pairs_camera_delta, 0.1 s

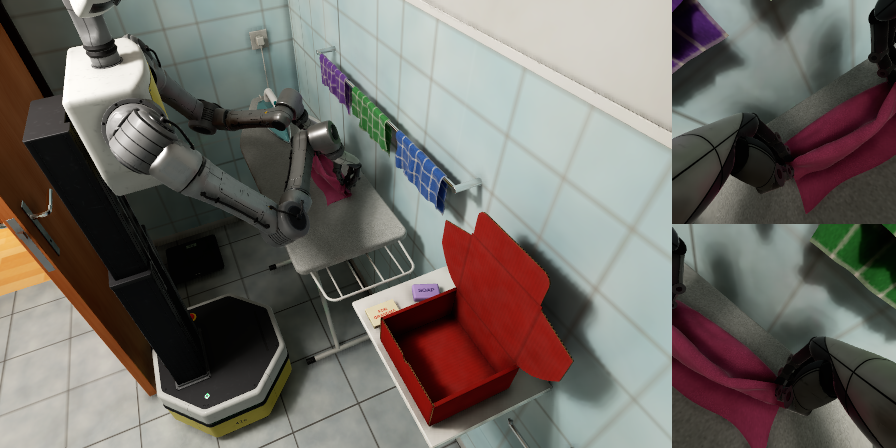R 24 -142 1472, -13 77 62, 88 -20 44, 0, tips 19 52 131, 25 64 135, 6 63 134, -11 60 131. L -84 -268 1611, -13 77 62, -88 20 -44, 0, tips 18 -47 133, 25 -61 136, 6 -59 134, -11 -55 131. Base. Camera 999, -6 -71 -70

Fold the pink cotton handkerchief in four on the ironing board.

R: position x=+4 y=+8 z=+9 rotation rx=+1.0 ry=+1.6 rz=-1.7 thumb thumb_x=+0 thumb_y=+10 thumb_z=-5 index index_x=-2 index_y=-10 index_z=-4 middle middle_x=+0 middle_y=-2 middle_z=-1 ring ring_x=+0 ring_y=+1 ring_z=+0 | L: position x=+3 y=+7 z=+9 rotation rx=+1.0 ry=+1.6 rz=-1.7 thumb thumb_x=+1 thumb_y=-16 thumb_z=-7 index index_x=-2 index_y=+14 index_z=-5 middle middle_x=+0 middle_y=+3 middle_z=-1 ring ring_x=+0 ring_y=+0 ring_z=+0 | base forward=+0 left=+0 turn_left=+0.0
